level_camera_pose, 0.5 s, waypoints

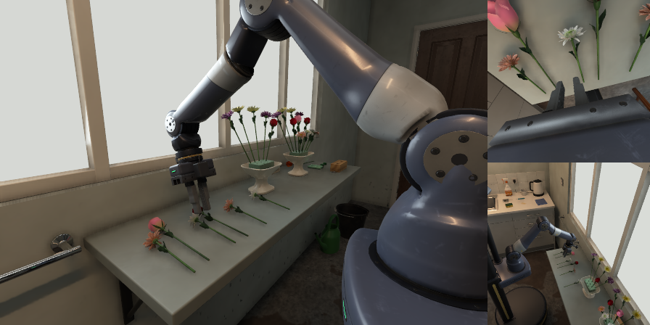R -108 240 569, 23 95 -21, 63 2 77, 20. Base. Camera 324, 0 21 98, 100 0 0
R473560392523595479563502577020 B500500500

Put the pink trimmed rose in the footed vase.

R464563380536589472562499578020
